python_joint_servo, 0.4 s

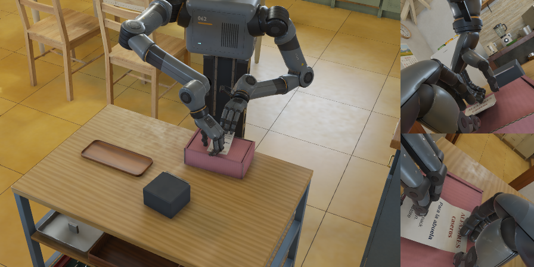R joints 87 34 -88 89 92 -47 3, 581 79 94, -6 -14 -99, 36 92 -15, 25, tips 17 26 124, 25 66 124, 6 68 124, -14 68 121. L joints -14 30 -37 130 -45 -43 66, 489 110 109, 63 -13 -76, -77 0 -64, 17, tips 17 -30 123, 25 -63 125, 6 -64 124, -14 -61 120. Torso joints 683. Base. Camera 2045 382 1278, -78 -18 -60, -24 97 2
right.servo_j([1.518, 0.602, -1.534, 1.546, 1.606, -0.812, 0.045])
right.gripper.move(0.025)
right.move_thumb(0.017, 0.026, 0.124)
right.move_index(0.025, 0.066, 0.124)
right.move_middle(0.006, 0.068, 0.124)
right.move_ring(-0.014, 0.068, 0.121)
left.servo_j([-0.249, 0.519, -0.649, 2.263, -0.778, -0.748, 1.158])
left.gripper.move(0.017)
left.move_thumb(0.017, -0.030, 0.123)
left.move_index(0.025, -0.063, 0.125)
left.move_middle(0.006, -0.064, 0.124)
left.move_ring(-0.014, -0.061, 0.120)
torso.move(0.683)
base.move(0.000, 0.000, 0.000)

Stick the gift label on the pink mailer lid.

right.servo_j([1.509, 0.587, -1.542, 1.521, 1.611, -0.819, 0.033])
right.gripper.move(0.033)
right.move_thumb(0.017, 0.027, 0.124)
right.move_index(0.026, 0.077, 0.126)
right.move_middle(0.006, 0.073, 0.127)
right.move_ring(-0.015, 0.068, 0.121)
left.servo_j([-0.400, 0.569, -0.628, 2.368, -0.838, -0.705, 1.181])
left.gripper.move(0.023)
left.move_thumb(0.017, -0.027, 0.123)
left.move_index(0.025, -0.066, 0.125)
left.move_middle(0.006, -0.066, 0.125)
left.move_ring(-0.015, -0.066, 0.121)
base.move(0.000, 0.000, 0.001)
